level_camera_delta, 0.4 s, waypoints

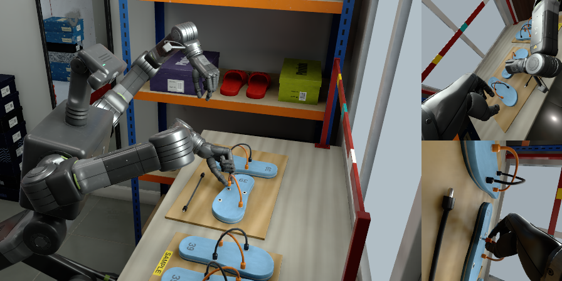R 76 708 1109, 38 59 -71, 88 0 48, 1, tips 15 36 125, 16 59 126, 7 45 63, -10 43 56, -22 42 51. L -10 511 1338, 1 100 0, -76 1 65, 10, tips 15 -29 125, 15 -64 125, 6 -44 74, -10 -40 66, -21 -39 59. Base. Camera 766, 1 45 89, 100 -3 0

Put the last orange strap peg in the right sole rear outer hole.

R500508500499500500499t501512496i502489496m500500500r500500500l501499500 L500500500t500500500i500500501m500500500r500501500l500500500 B500500500
